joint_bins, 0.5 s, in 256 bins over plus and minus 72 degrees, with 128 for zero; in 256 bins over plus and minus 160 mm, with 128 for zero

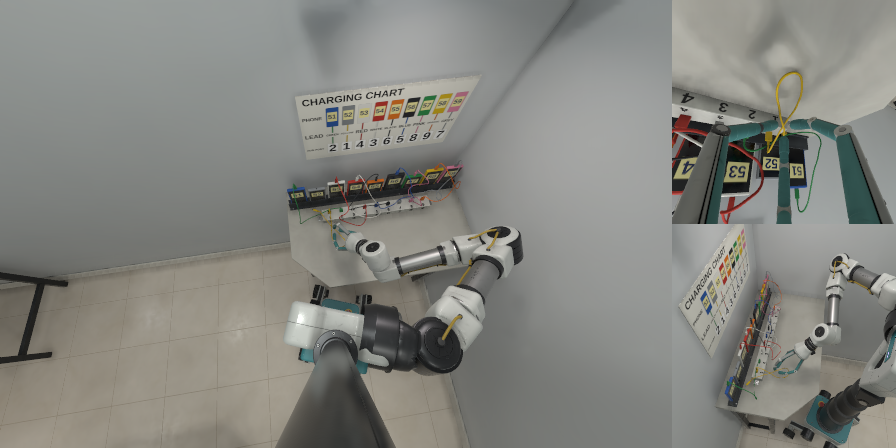R joints 77 38 -130 139 -4 -57 26, 388 75 69, 45 54 -71, -44 83 35, 21, tips 0 -17 200, 15 9 199, -14 9 199. Torso joints 429. Base. Camera 37 4 1078, 35 8 -93, 20 -98 0

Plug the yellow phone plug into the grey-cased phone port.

125 128 128 125 126 129 128 30 128 128 128 128 128 128 128 128 128 128 128 128 128
